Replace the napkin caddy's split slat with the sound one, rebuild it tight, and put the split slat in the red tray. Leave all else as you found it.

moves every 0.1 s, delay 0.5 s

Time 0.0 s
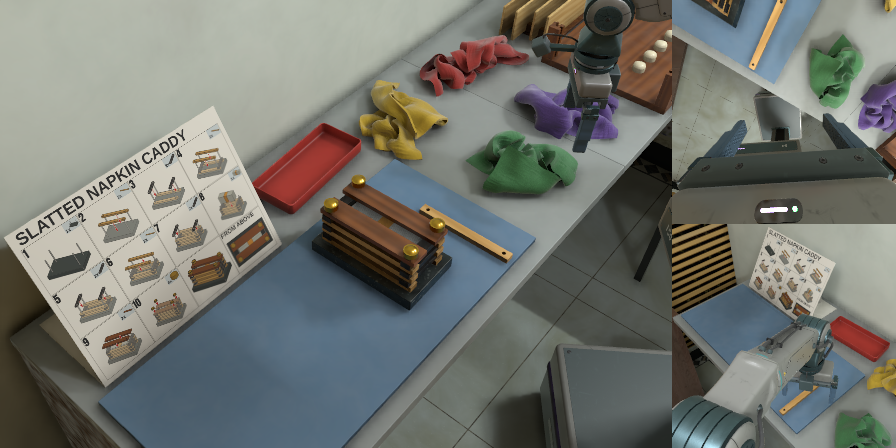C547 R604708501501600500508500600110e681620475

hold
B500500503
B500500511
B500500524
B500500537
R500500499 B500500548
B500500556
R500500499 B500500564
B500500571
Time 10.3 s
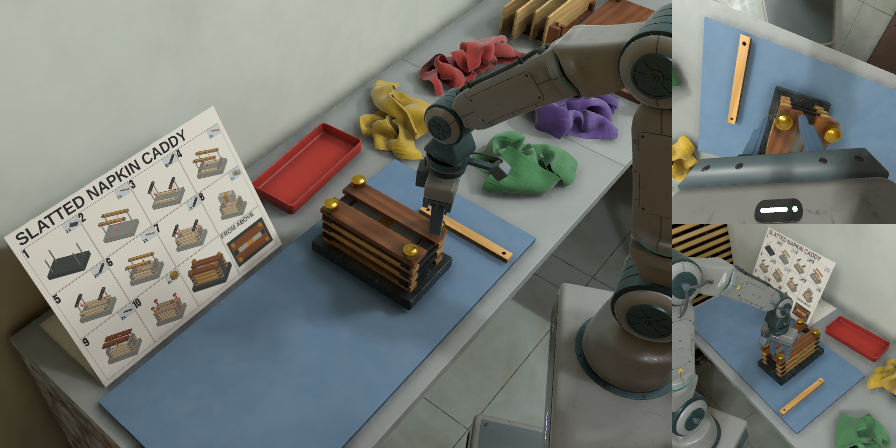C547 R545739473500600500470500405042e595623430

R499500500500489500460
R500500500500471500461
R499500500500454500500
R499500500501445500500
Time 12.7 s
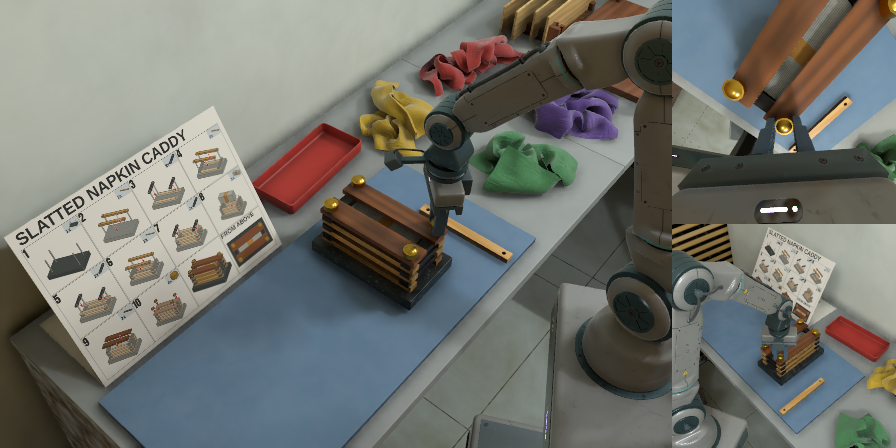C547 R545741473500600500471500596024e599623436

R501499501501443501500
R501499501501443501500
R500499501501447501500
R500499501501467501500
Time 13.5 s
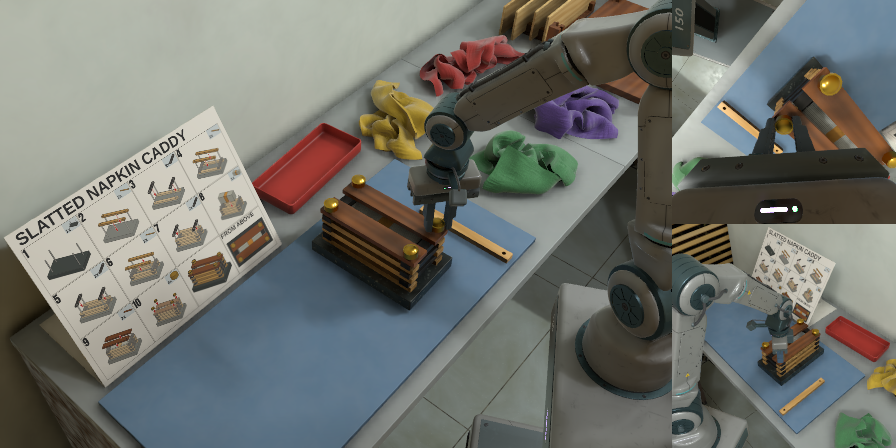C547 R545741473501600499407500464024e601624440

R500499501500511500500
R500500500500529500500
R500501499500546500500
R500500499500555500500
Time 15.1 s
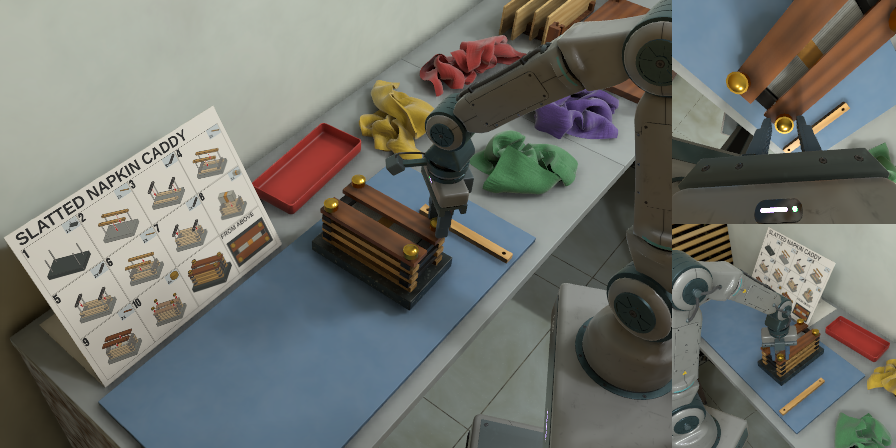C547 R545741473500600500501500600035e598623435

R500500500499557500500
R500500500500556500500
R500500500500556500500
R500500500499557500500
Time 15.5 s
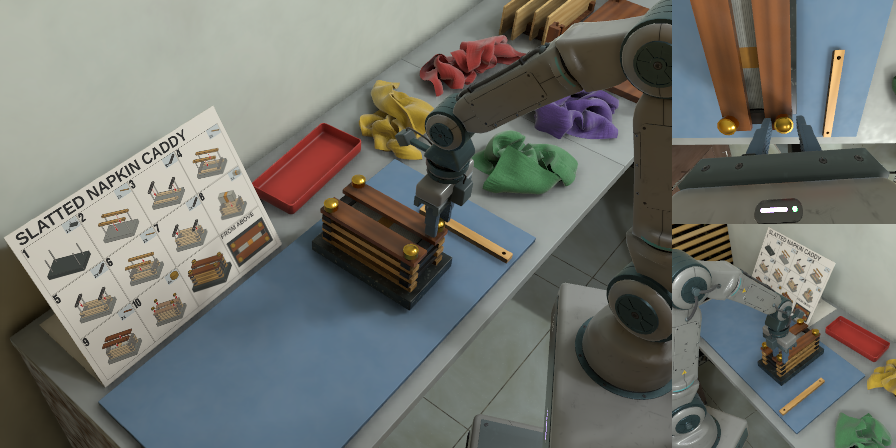C547 R546741473500600500575500566035e597623434

R500500500499557500500
R500500500500557500500
R500500500500557500500
R500500500500557500500
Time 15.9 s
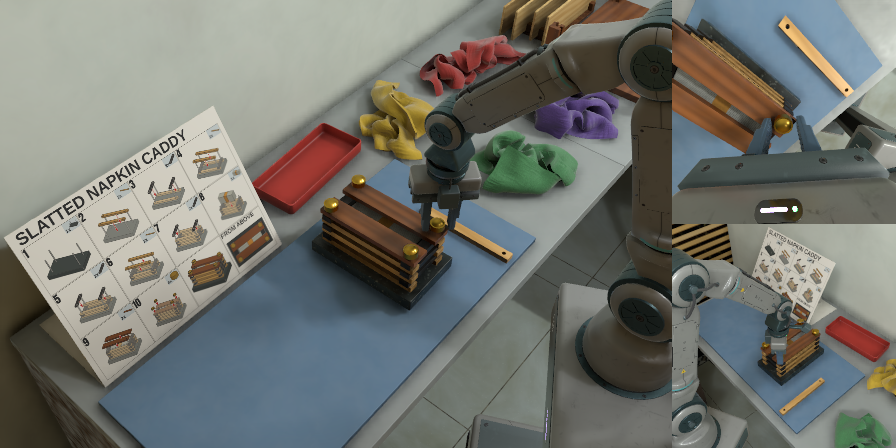C547 R546741473500600500600500500035e597623433

R500500500500557500500e501500499
R500499500500557500500
R500499501500553500500
R499500500500534500500
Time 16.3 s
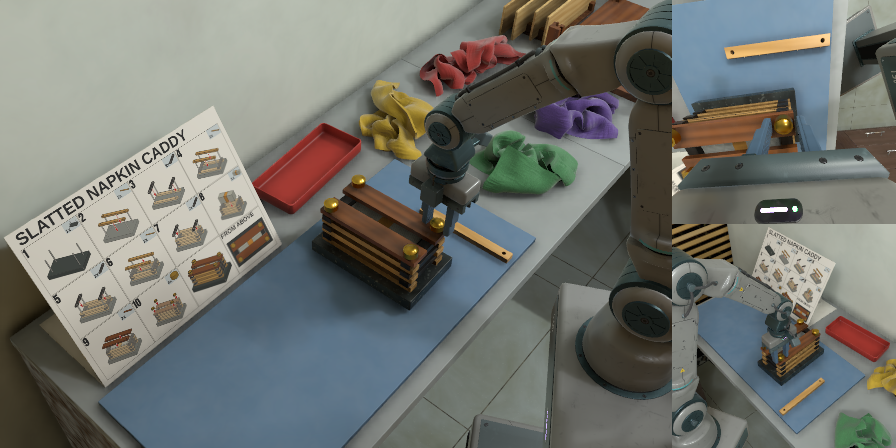C547 R545741473500600500567500425035e595623431

hold
hold
hold
R500500500500496500465
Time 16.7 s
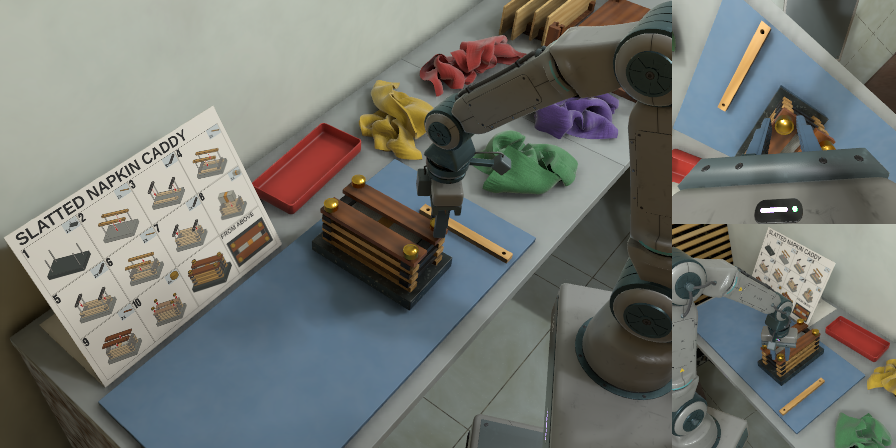C547 R546740473500600500481500402035e595623430

R500500500500489500500
R500500500500471500500
R500500500500454500500
R500500500500445500500
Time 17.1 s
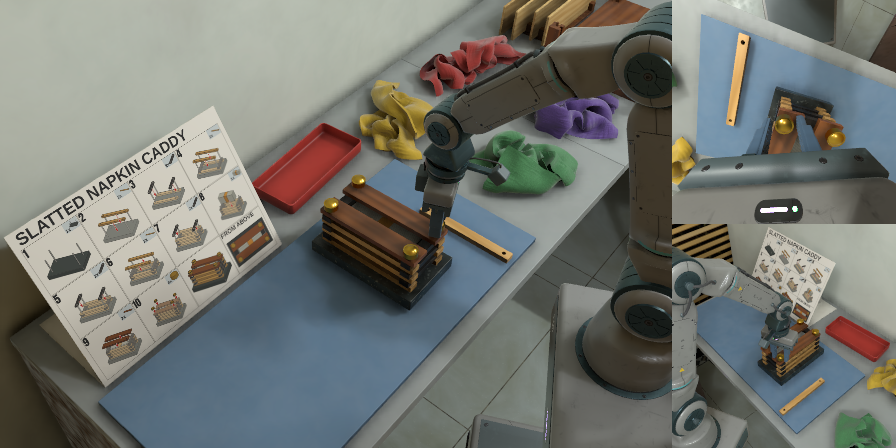C547 R545741473500600500470500405035e594623430

R500500500500443500500
R500500500500443500500
R500500500500443500500
R500500500501443500500
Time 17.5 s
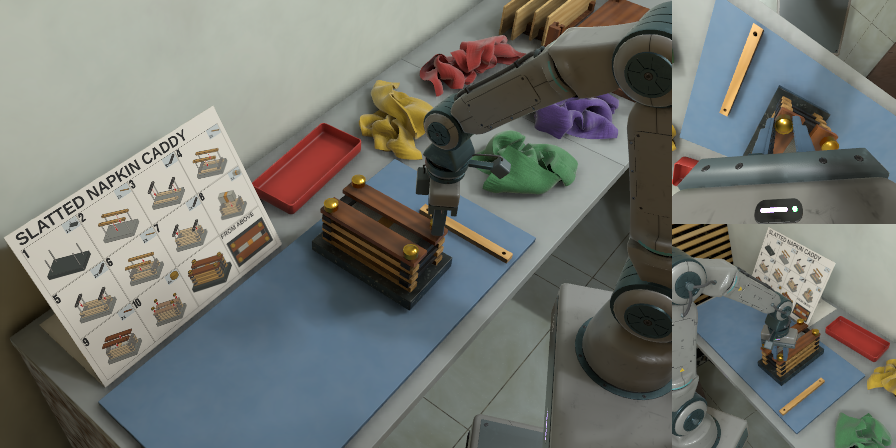C547 R545741473500600500509500400024e595623431

R500500500501443500500
R500500500500443500500
R501500500500443500500
R501500499500443500500
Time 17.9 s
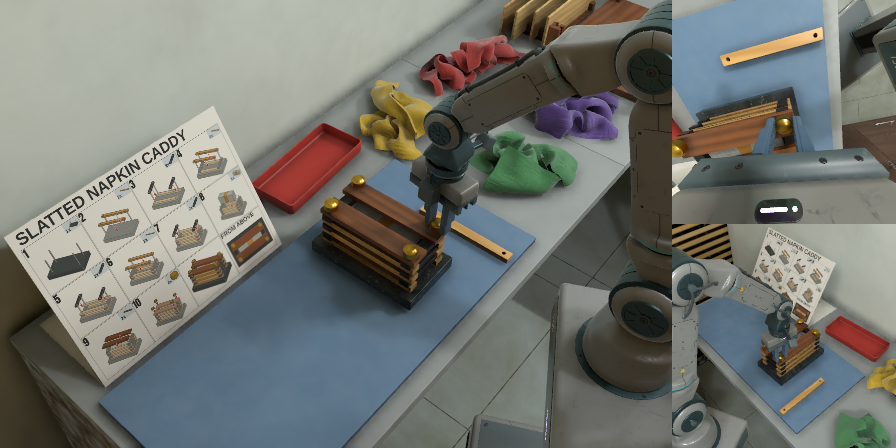C547 R545741473500600500573500432024e595623432

R501499499500443500500
R501499499500443500500
R501499499500443500500
R501499500501443500500
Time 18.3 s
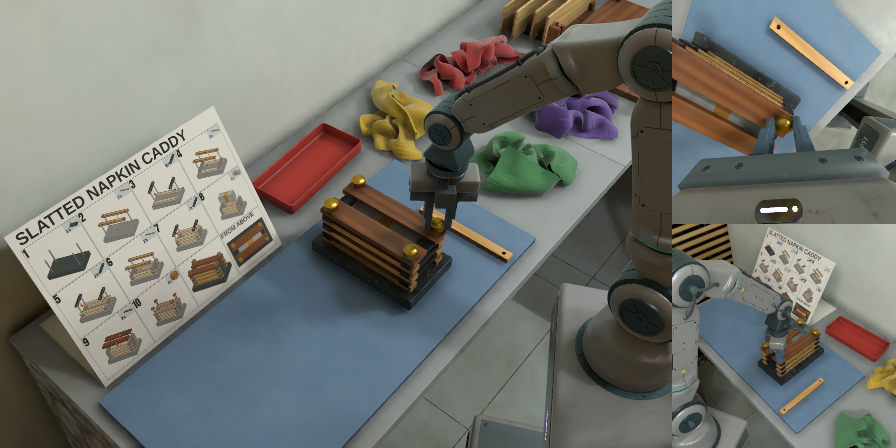C547 R545741473500600500600500508024e596623433

R501499500501443500500
R501499500501443500500
R501499500501443500500
R501499500501443500500
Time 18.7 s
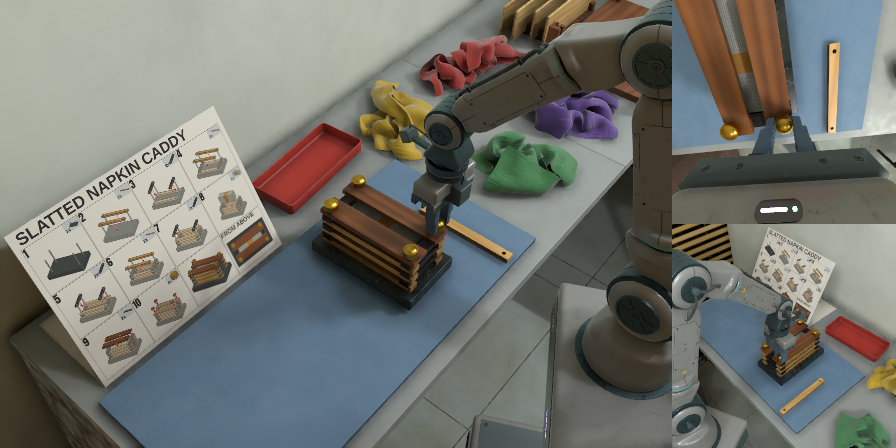C547 R545740473500600500561500580024e597623434

R501499500501443500500
R501499500501443500500e505500505
R500499500501443501500
R500499500501443501500
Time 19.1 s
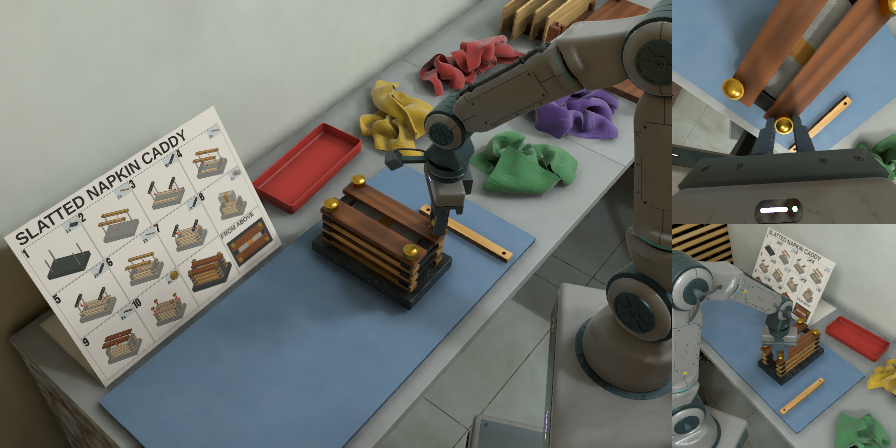C547 R545740473500600500482500598024e598623435

R500499500501443501500
R500499500501443501500
R500499500501447501500
R500499500500466501500
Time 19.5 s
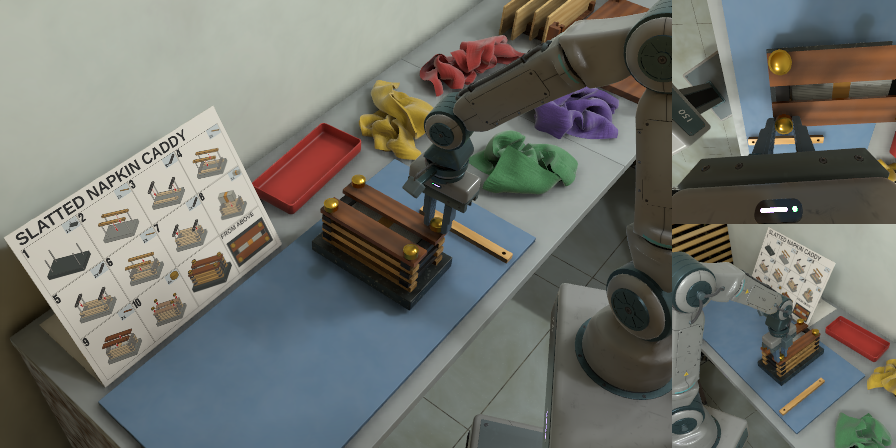C547 R545740473501600500415501552024e600623437

hold
R500499500500498500500
hold
hold
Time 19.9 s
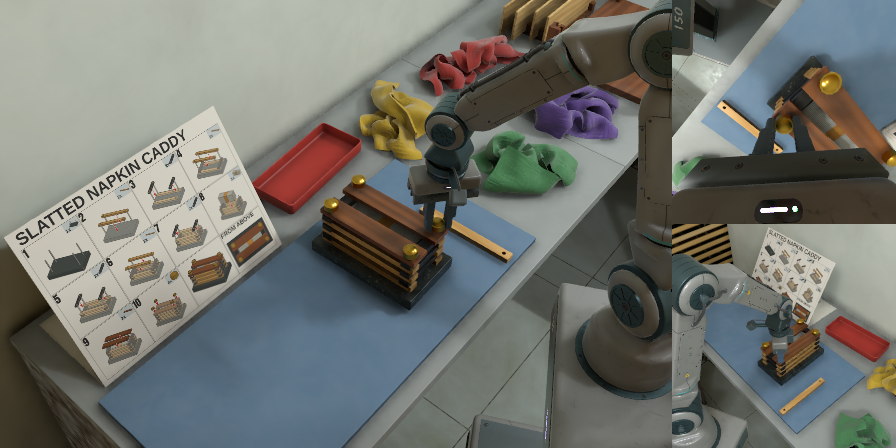C547 R545740473500600500407500464024e602624439

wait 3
R500498500
hold
hold
R500498500500504500511
R500498500500511500500
R500498500500529500500
R501500500499546500500
R500501500499555500500
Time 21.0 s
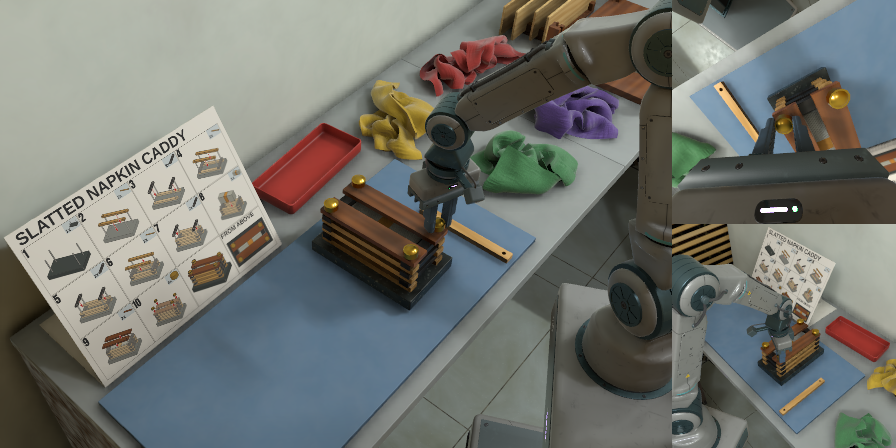C547 R545740473500600500411500454024e602624439

R500501500500557500500
R500500499500557500500
R501500499499557500500
R501500500499557500500
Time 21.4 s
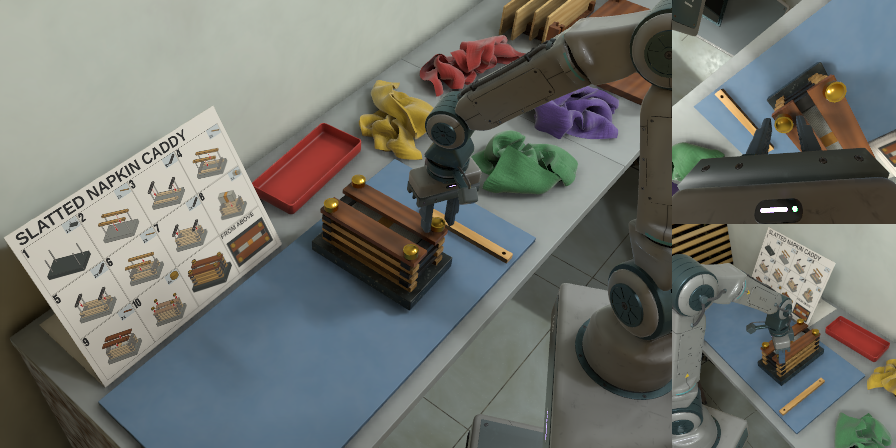C547 R545740473500600500404500473035e601623438

R500500501500557500500
R500500500500557500500
R500500500499557500500
R500500500499557500500
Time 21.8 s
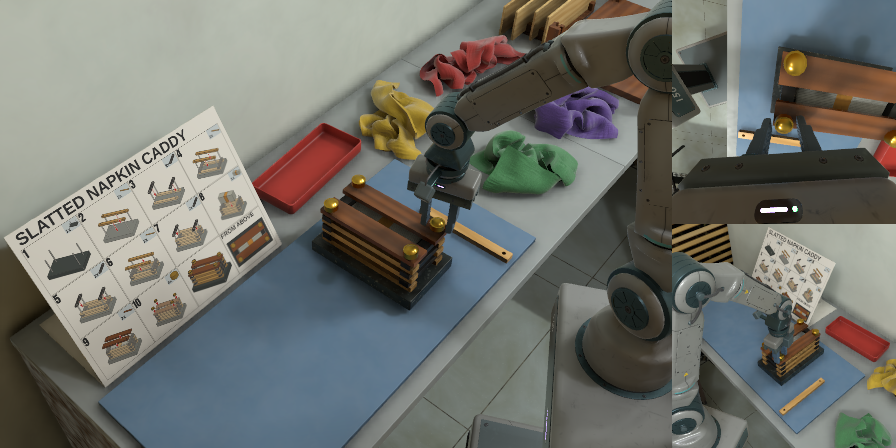C547 R545740473500600500414500551035e600623436

R500500500499557500500
R500500500499556500500e500500500
R500500500499556500500
R500500501499557500500
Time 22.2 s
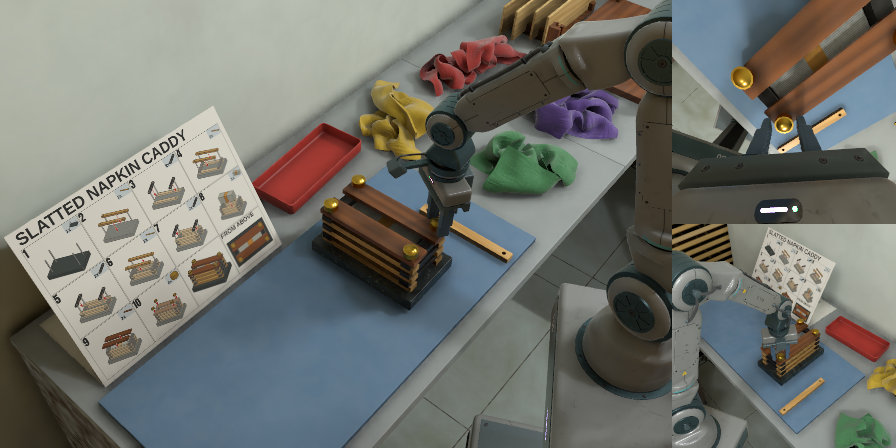C547 R545740473500600501481499598035e599623435

R500500500500557500500
R500500500500557500500
R500500500499557500500
R500500500499557500500
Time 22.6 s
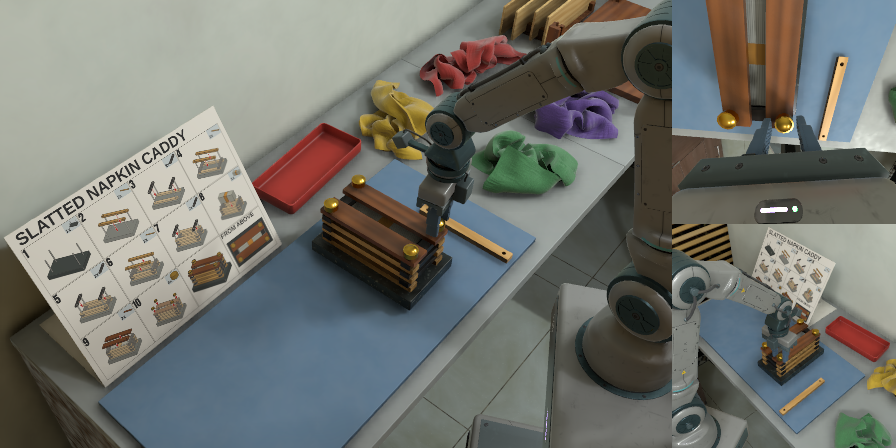C547 R545740473500600500567500574035e598623434

R500500500500557500500
R500500500500557500500
R500499500499557500500
R500500500499557500500
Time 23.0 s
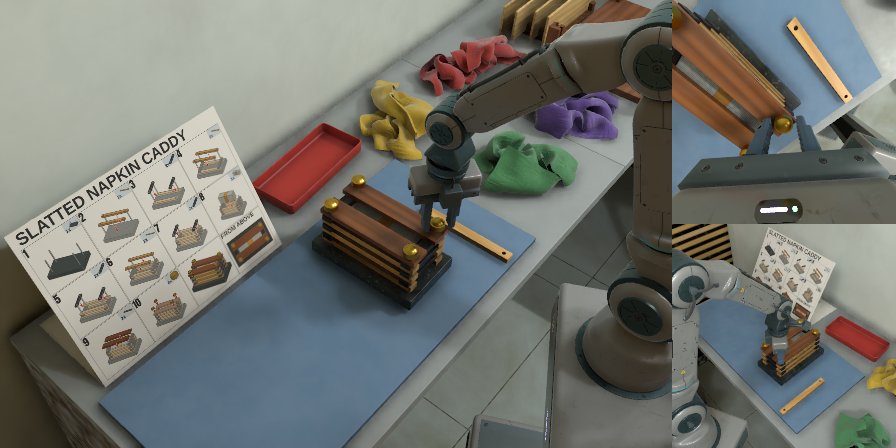C547 R545740473500600500600500510035e597623433

R500500500500557500500
R500500500500557500500
R500500500500553500500
R501500500500534500500
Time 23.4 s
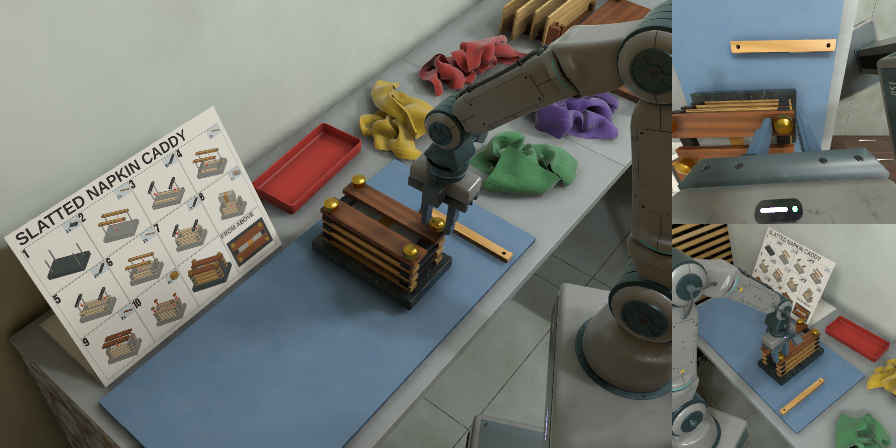C547 R545740473500600500567500425035e596623431

hold
hold
hold
hold
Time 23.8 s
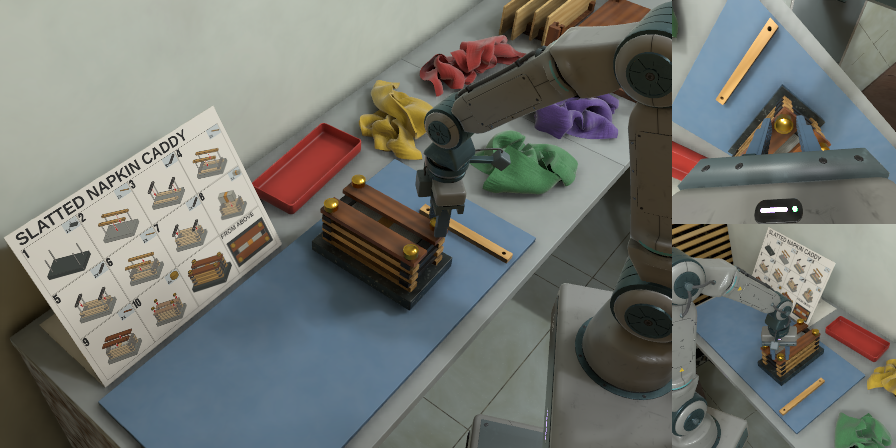C547 R545740473500600500490500401035e594623430

hold
hold
R500501500
hold
hold
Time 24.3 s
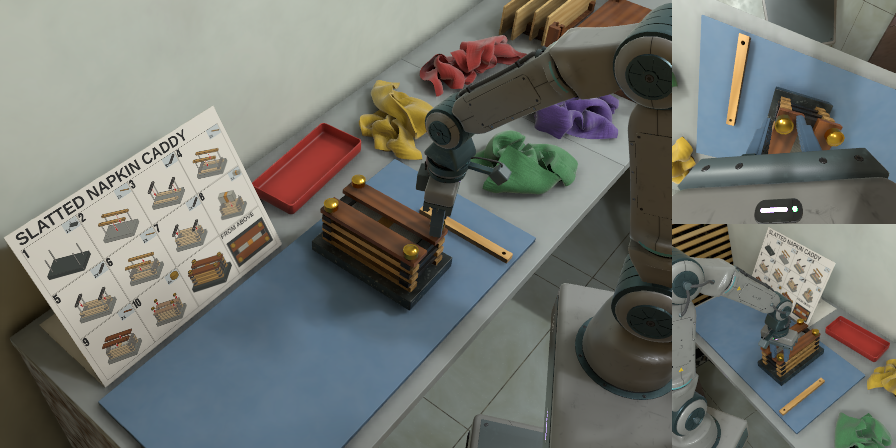C547 R546740473500600500470500405035e595623429

hold
R500500500500496500465
R500500500500489500500
R500500500500472500500
R500500500500454500500
R500500500500445500500e505500506
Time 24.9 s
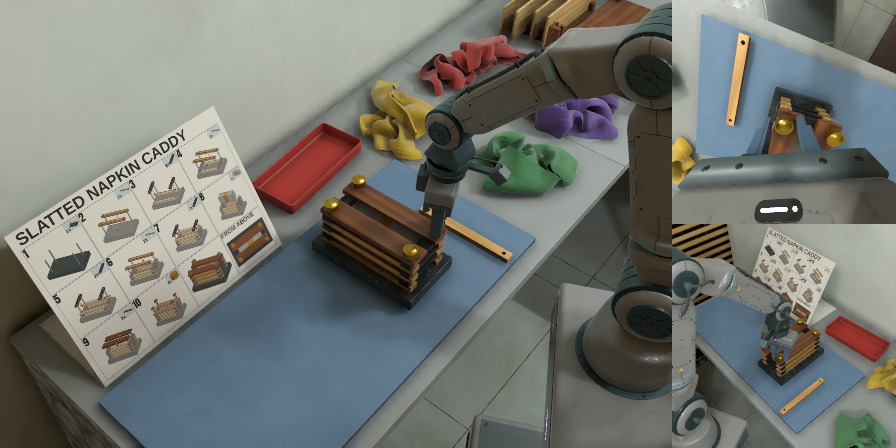C547 R546740473500600500470500404035e594623429

R500500500501443500500
R500500500501443500500
R500499499501443500500
R500499499501443500500
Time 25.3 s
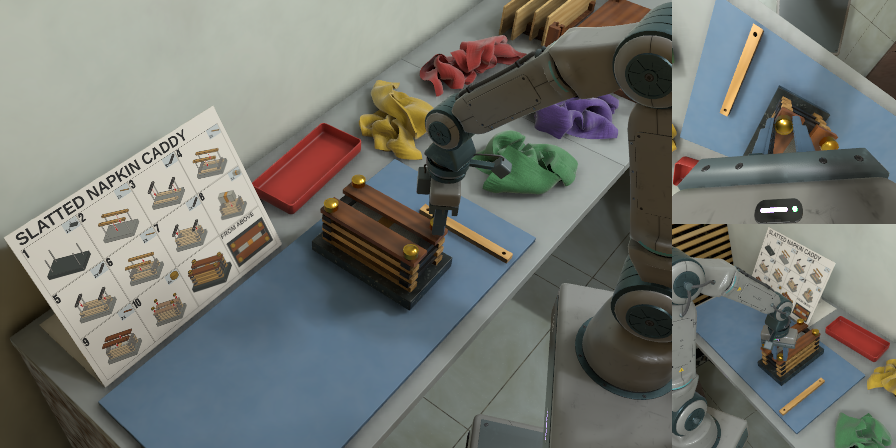C547 R546740473500600500499500400024e595623430

R500499499500443500500
R500499499500443500500
R500499499500443500500
R501499499500443500500
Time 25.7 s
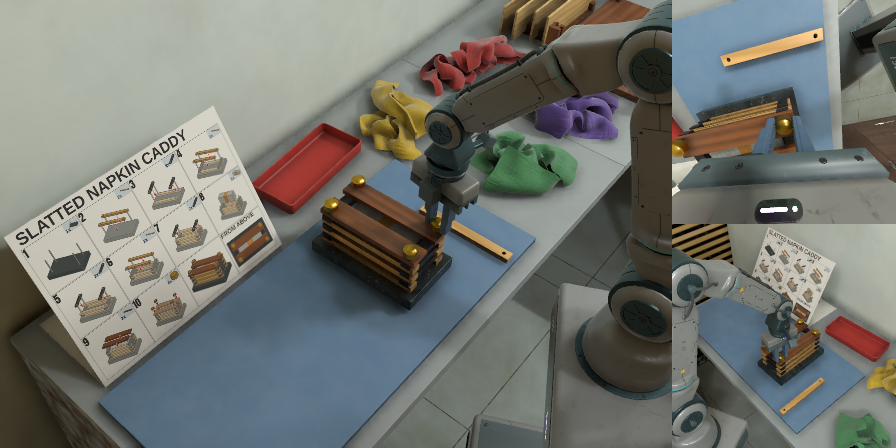C547 R546740473500600500573500432024e596623432

R501499499501443500500
R501499499501443500500
R501499499500443500500
R501499499500443500500
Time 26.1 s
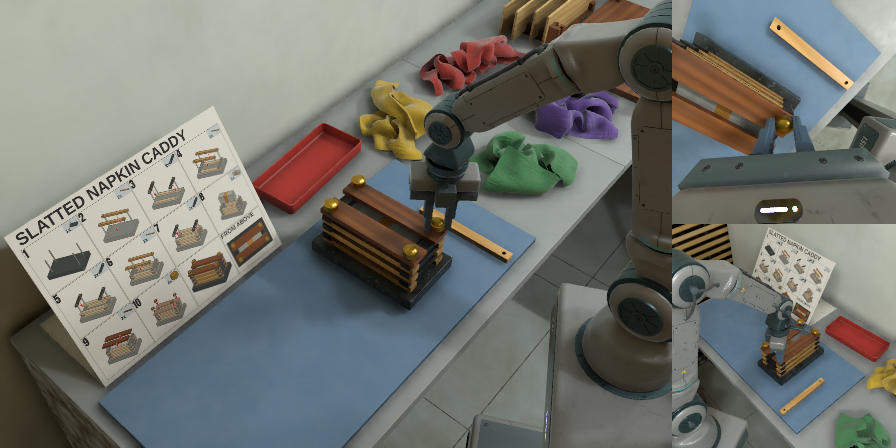C547 R545740473500600500600500508024e597623433

R501499499501443500500
R502499499501443500500
R502499499501443500500
R502499500501443500500
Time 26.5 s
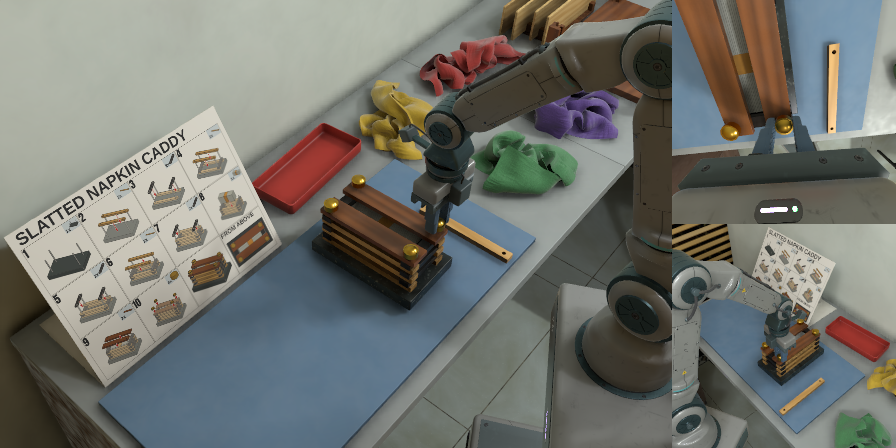C547 R545740473500600500552500585024e598623434

R502499500501443500500
R501499500501443500500
R501499500501443500500e505500505
R501499500501443501500
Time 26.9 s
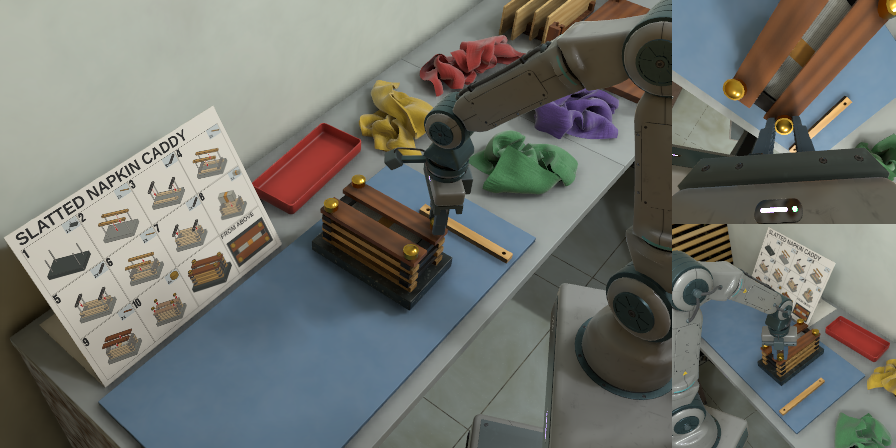C547 R545740473500600500471500596024e599623435

R501499500501443501500
R501499501501443501500
R500499501501447501500
R500499501501466501500
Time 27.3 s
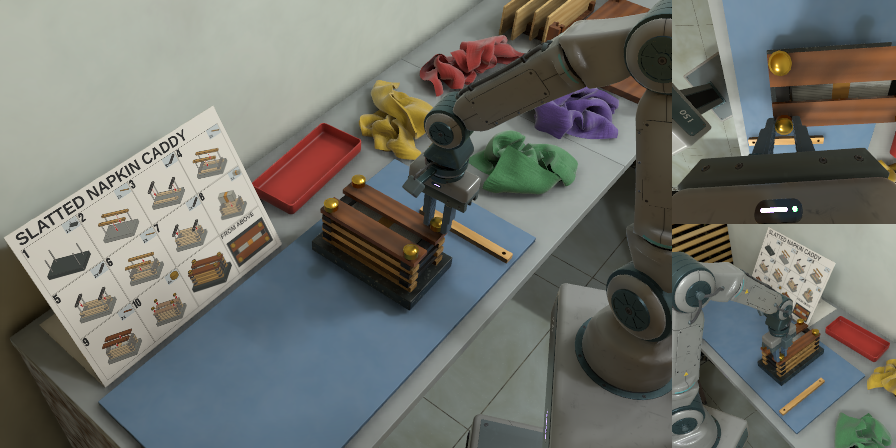C547 R545740473500600499415501552024e600623437

hold
hold
hold
R500499500500504501511
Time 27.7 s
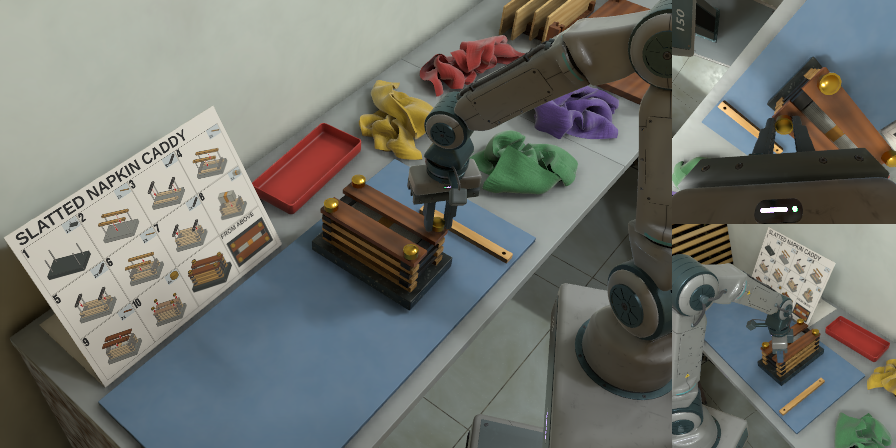C547 R545740473501600499404501472024e601624439

R500499500500511501500
R500499500500529500500
R500500500500546500500
R500500500500555500500
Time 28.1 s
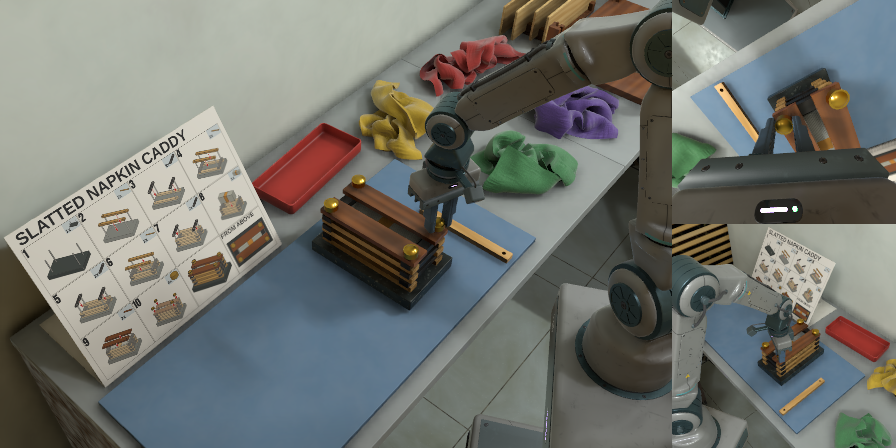C547 R546740473501600500411500454024e602624439

R500500500500557500500
R500500500499557500500
R500500501499557500500
R500500500500557500500
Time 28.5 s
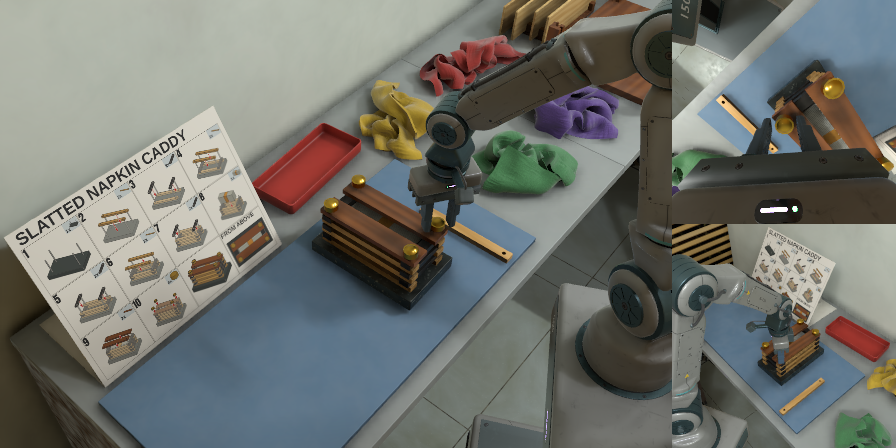C547 R546740473500600500402500481035e602623439

R500500500500557500500
R500500500499557500500
R500500500499557500500
R500500500499557500500
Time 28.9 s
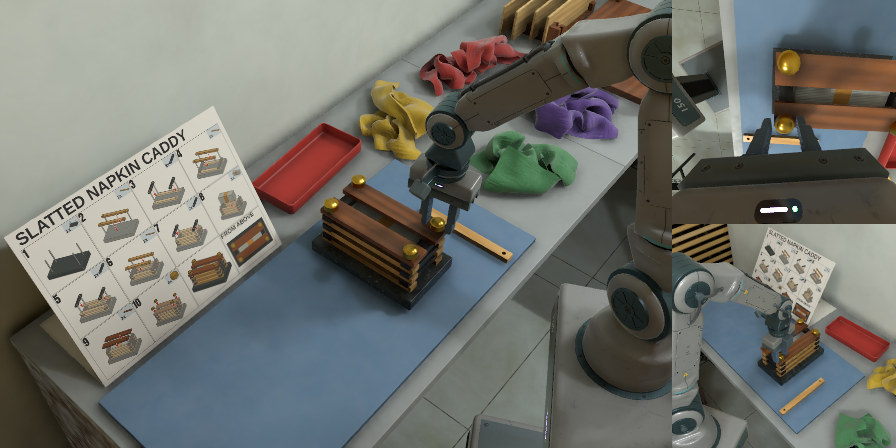C547 R546740473500600500427500568035e600623436

R500500500500557500500
R500500500500557500500
R500500500499557500500
R500500500499557500500e499500501
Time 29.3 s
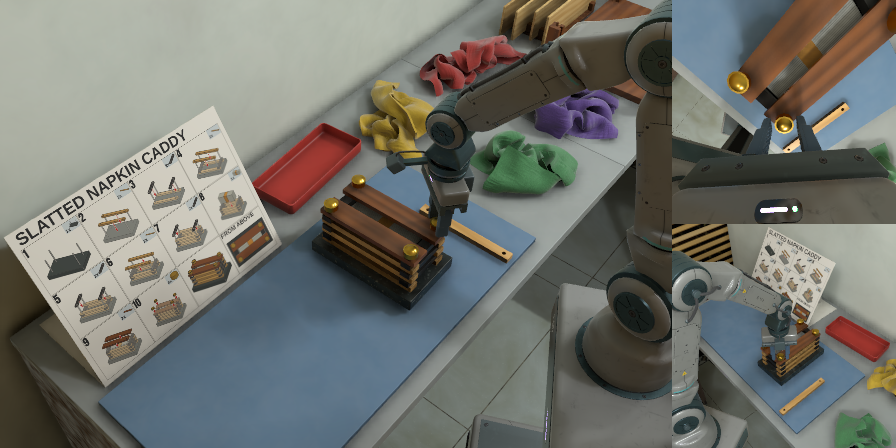C547 R545740473500600500491500600035e599623435

R500500500499556500500
R501500500499557500500
R500500500500557500500
R500500500500557500500
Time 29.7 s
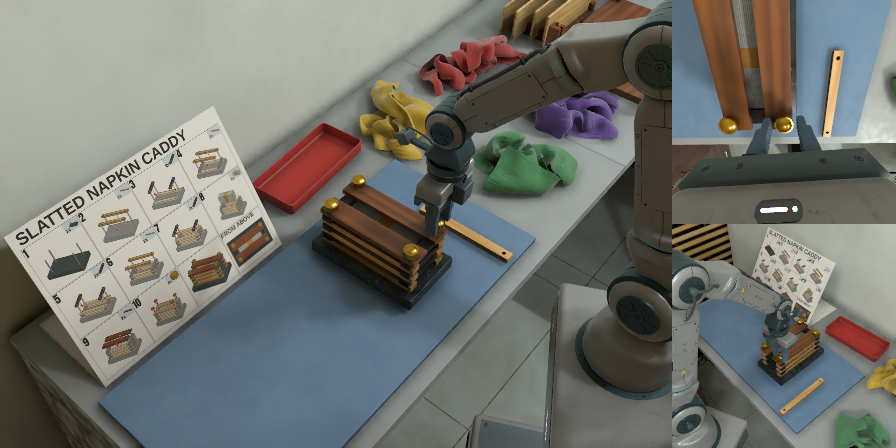C547 R545740473500600500568500574035e598623433

R500500500500557500500
R500500500499557500500
R500500500499557500500
R500500500500557500500
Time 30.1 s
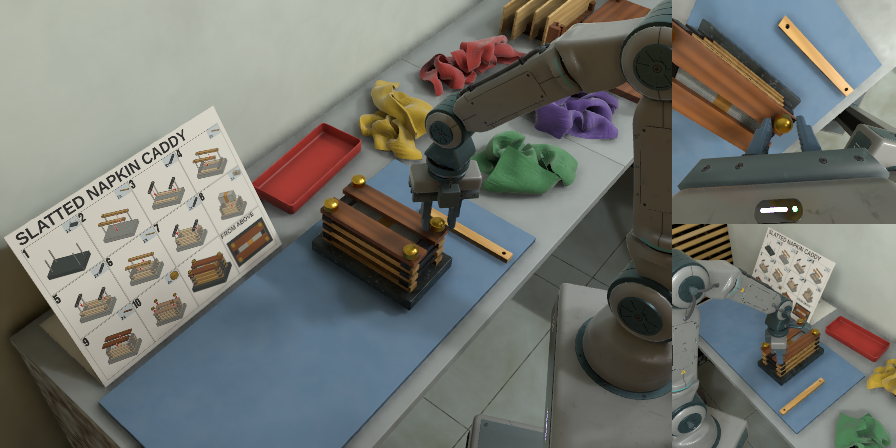C547 R546740473500600500599500489035e597623432

R500500500500556500500
R500500500500556500500
R500500500500553500500
R500500500500534500500
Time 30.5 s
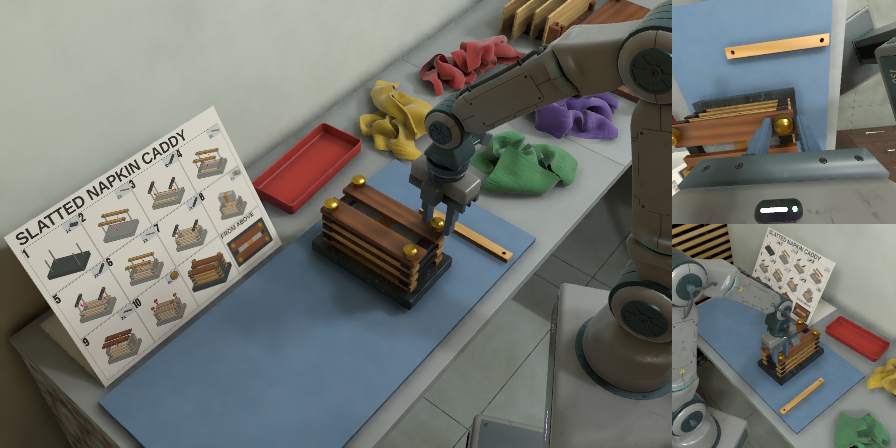C547 R546740473500600499558499419035e596623431

R500500500500513500500
hold
hold
R500500500500496500465
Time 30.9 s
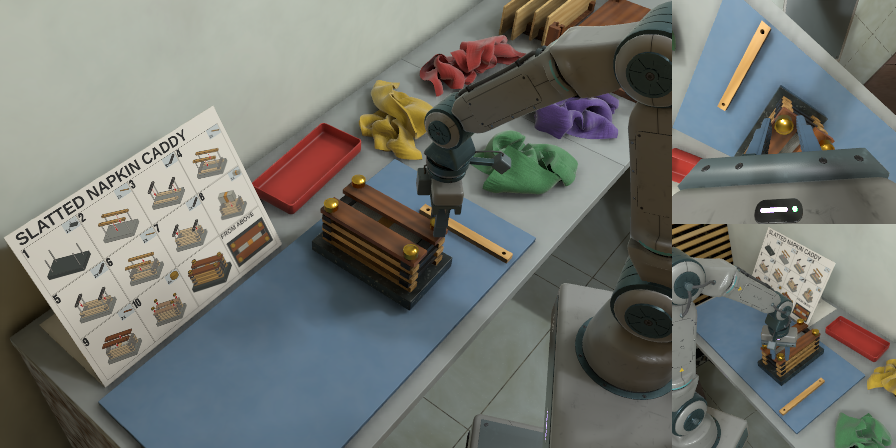C547 R546740473500600500490500400035e595623430

R500500500500489500500
R500500500500471500500
R500500500500453500500
R500500500501445500500
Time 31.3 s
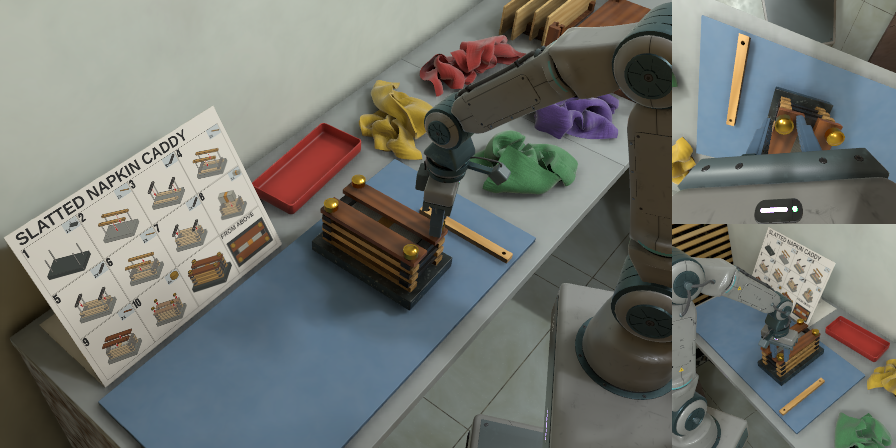C547 R545740473500600500470500405035e594623430

R500500500501443500500
R500500500500443500500
R500500499500443500500
R500500499500443500500
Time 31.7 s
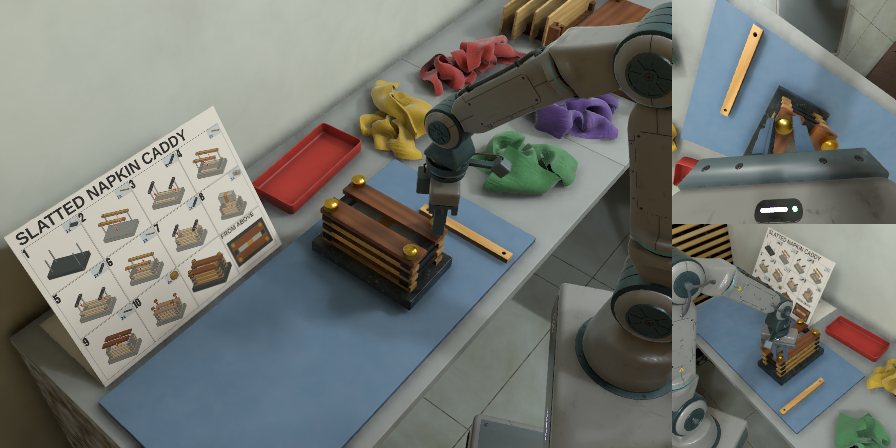C547 R545740473500600500509500400024e595623430

R500500499500443500500
R500500499500443500500
R500500499500443500500e506500505
R501500499500443500500
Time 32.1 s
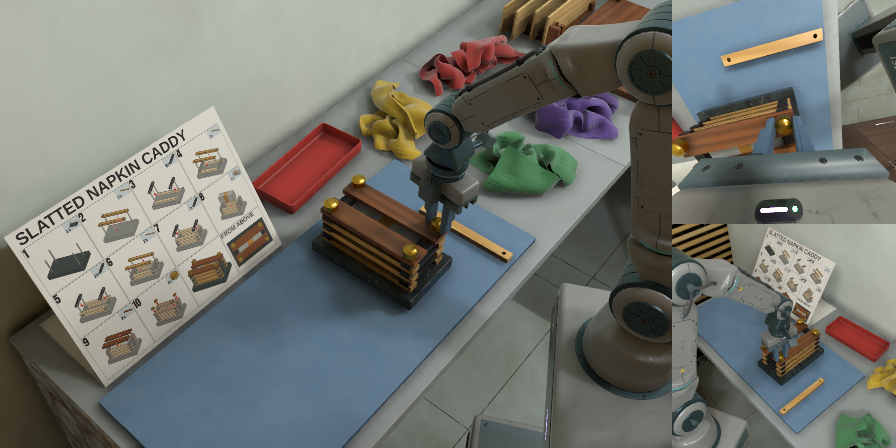C547 R545740473500600500573500432024e595623431

R501500499500443500500
R501499499500443500500
R501499499501443500500
R501499499501443500500
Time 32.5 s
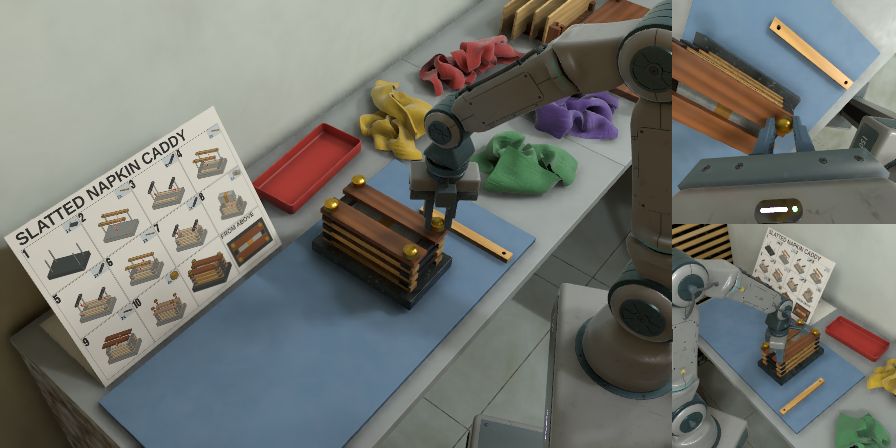C547 R545740473500600500598500519024e597623433

R501499499500443500500
R501499499500443500500
R501499499501443500500
R501499500501443500500
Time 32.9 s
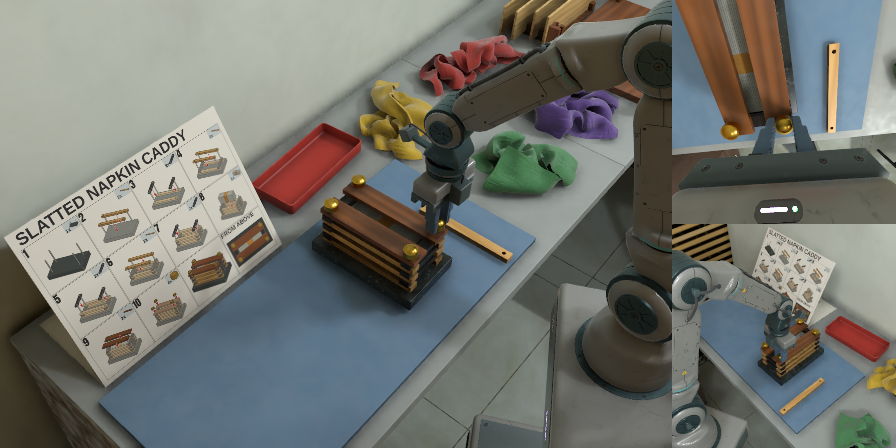C547 R545740473500600500552500585024e598623434

R501499500501443500500
R501499500501443500500
R501499500501443500500
R501499500501443501500
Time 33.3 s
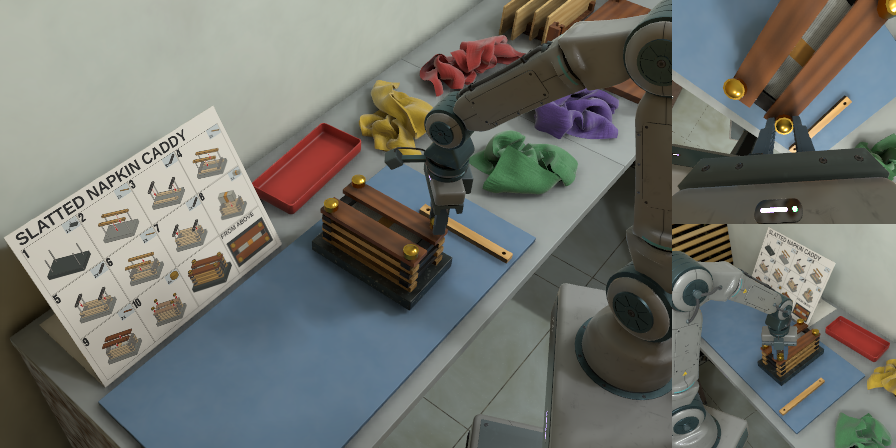C547 R545740473500600500482500598024e599623435

R501499500501443501500
R500499500501443501500
R500499500501447501500
R500499500501466501500
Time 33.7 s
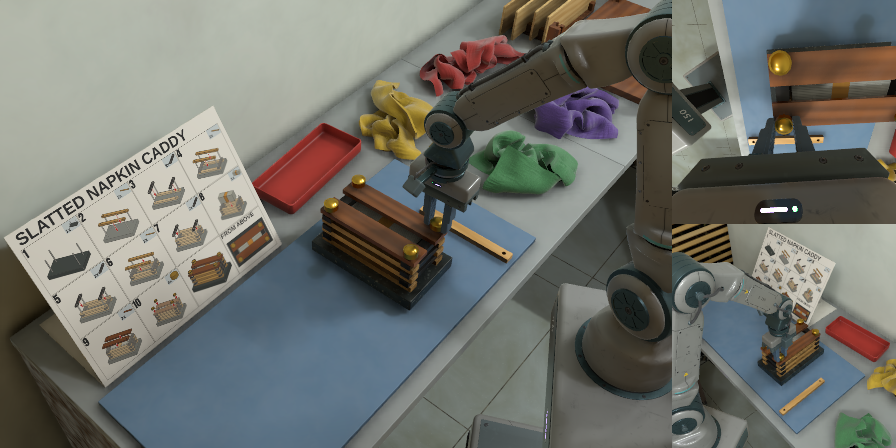C547 R545740473500600500410501543024e600623437

hold
R500499500500498500500
hold
hold
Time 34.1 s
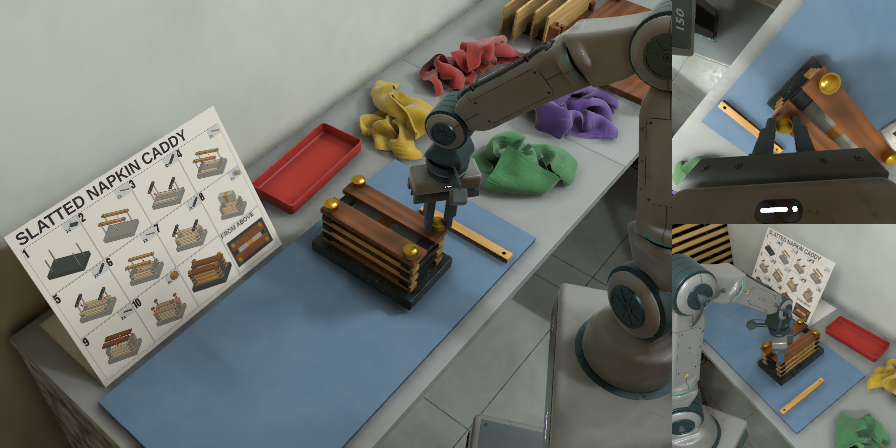C547 R545740473500600500404500472024e601624438

R500499500500504500511
R500499500500511500500
R500499500500527500500
R500500500499543500500
R500500500499551500500e499499500
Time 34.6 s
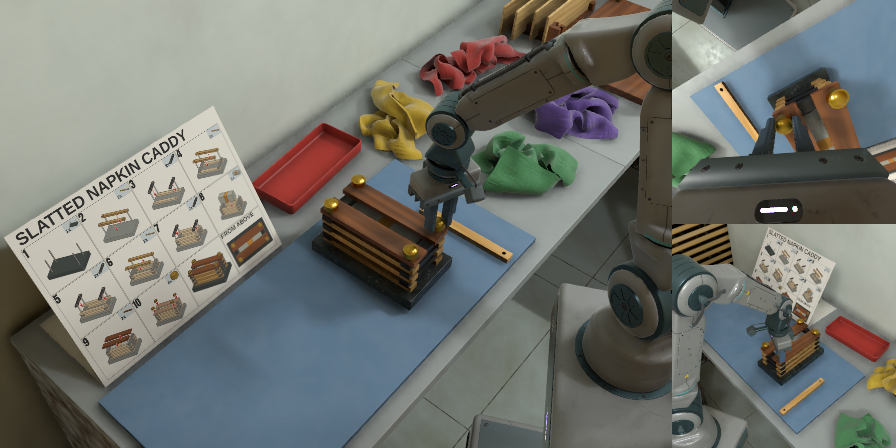C547 R545740473500600500411500454024e602624438

R500500500500553500500
R501501500500553500500
R500500500499553500500
R500500500499553500500
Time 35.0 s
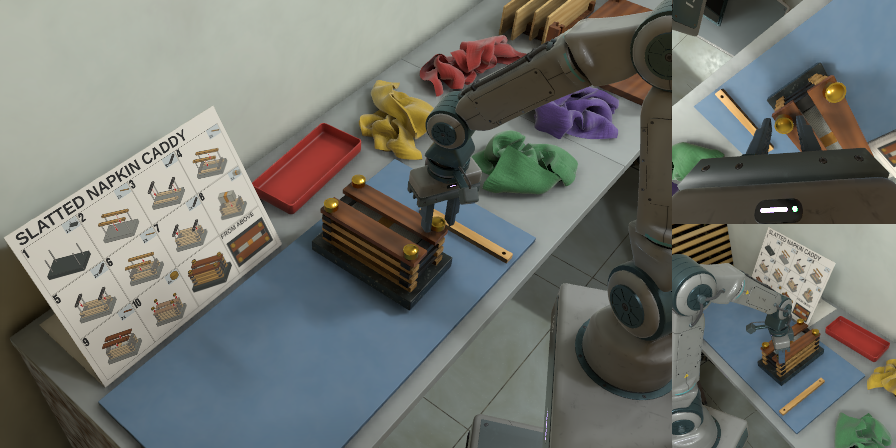C547 R545740473500600500402500480035e601623437

R500500500499552500500
R500500500500552500500
R500500500500553499500
R500500500499553500500
